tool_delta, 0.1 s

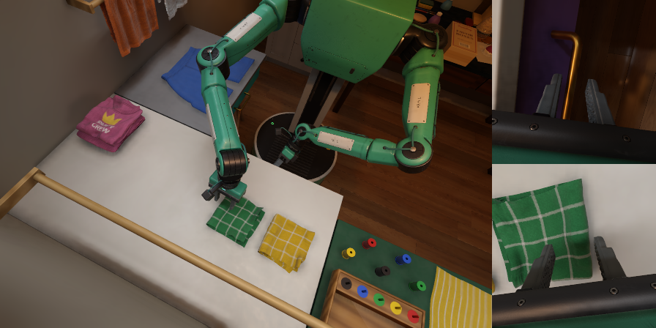R 0 811 309, -7 98 -17, -87 2 50, 50. L 209 957 530, -50 78 -37, 35 58 74, 30. Base. Camera 1664, 8 87 49, 100 -9 0

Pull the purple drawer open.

L501500505500500500500 B500500500
